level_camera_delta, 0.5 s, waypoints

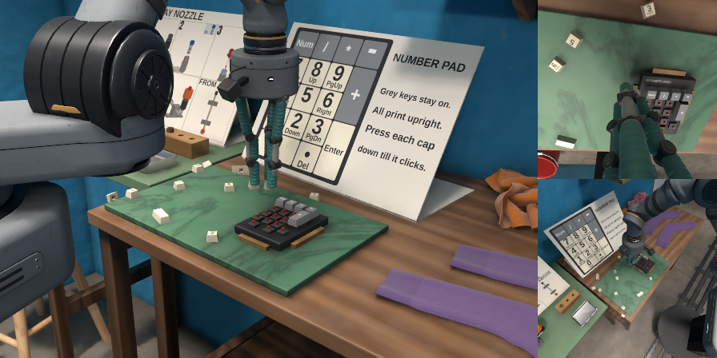R -4 345 867, 0 100 1, 99 0 15, 18. Camera 1197, 0 37 93, 100 -1 0

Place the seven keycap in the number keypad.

R509505456499420501496
